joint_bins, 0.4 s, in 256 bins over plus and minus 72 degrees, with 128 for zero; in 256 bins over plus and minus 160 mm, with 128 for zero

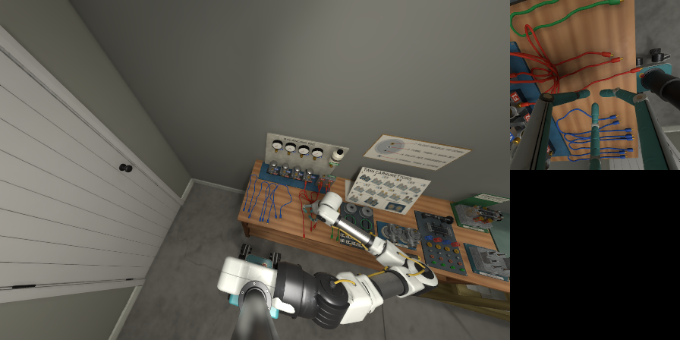R joints 51 67 -75 133 63 -78 -73, 426 -239 124, 9 10 -99, -75 66 0, 23, tips 0 -18 200, 16 9 200, -15 9 200. Torso joints 534. Base. Camera 39 7 1183, 49 13 -86, 25 -97 -1

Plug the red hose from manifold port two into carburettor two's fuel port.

132 129 120 131 133 123 84 33 128 128 128 128 128 128 128 128 128 129 128 128 128
